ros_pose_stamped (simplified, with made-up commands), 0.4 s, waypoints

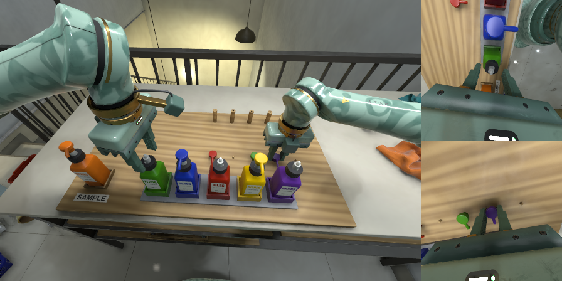R 492 -188 35, 0 0 -100, -3 -100 0, 23. L 387 148 170, 0 0 -100, -98 18 0, 47. Base. Head 2 50. Camera 188 3 465, 64 2 -77, 4 -100 0
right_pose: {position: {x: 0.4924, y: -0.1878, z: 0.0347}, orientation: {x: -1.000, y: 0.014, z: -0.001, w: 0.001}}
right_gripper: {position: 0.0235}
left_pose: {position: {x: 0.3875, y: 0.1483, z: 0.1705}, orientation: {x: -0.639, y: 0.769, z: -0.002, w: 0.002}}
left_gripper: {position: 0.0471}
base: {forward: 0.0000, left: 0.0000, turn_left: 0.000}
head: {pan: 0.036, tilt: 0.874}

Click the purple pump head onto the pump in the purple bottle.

right_pose: {position: {x: 0.4904, y: -0.1876, z: 0.0667}, orientation: {x: -1.000, y: 0.013, z: -0.001, w: 0.001}}
right_gripper: {position: 0.0116}
left_pose: {position: {x: 0.4215, y: 0.1042, z: 0.2153}, orientation: {x: -0.839, y: 0.544, z: -0.001, w: 0.002}}
base: {forward: 0.0001, left: -0.0001, turn_left: 0.000}
